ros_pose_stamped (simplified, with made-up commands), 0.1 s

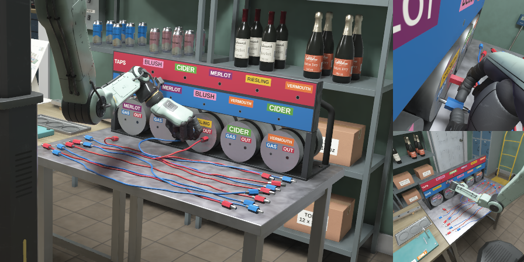R 661 -11 47, 37 -10 -92, -2 -99 10, 2, tips 24 41 128, 27 69 131, 8 54 76, -13 52 68. Base. Camera -859 -987 558, 82 51 -25, 54 -84 7
pose: {position: {x: 0.6610, y: -0.0115, z: 0.0468}, orientation: {x: 0.981, y: -0.001, z: 0.190, w: 0.051}}
gripper: {position: 0.0017}
thumb: {thumb_x: 0.0240, thumb_y: 0.0406, thumb_z: 0.1278}
index: {index_x: 0.0267, index_y: 0.0692, index_z: 0.1306}
middle: {middle_x: 0.0083, middle_y: 0.0535, middle_z: 0.0755}
ring: {ring_x: -0.0134, ring_y: 0.0521, ring_z: 0.0676}
base: {forward: 0.0000, left: 0.0000, turn_left: 0.000}

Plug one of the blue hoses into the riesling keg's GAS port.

pose: {position: {x: 0.6670, y: -0.0107, z: 0.0498}, orientation: {x: 0.979, y: 0.008, z: 0.196, w: 0.050}}
gripper: {position: 0.0006}
thumb: {thumb_x: 0.0266, thumb_y: 0.0545, thumb_z: 0.1216}
index: {index_x: 0.0274, index_y: 0.0549, index_z: 0.1225}
middle: {middle_x: 0.0083, middle_y: 0.0536, middle_z: 0.0755}
ring: {ring_x: -0.0134, ring_y: 0.0522, ring_z: 0.0676}
base: {forward: 0.0002, left: 0.0000, turn_left: 0.000}
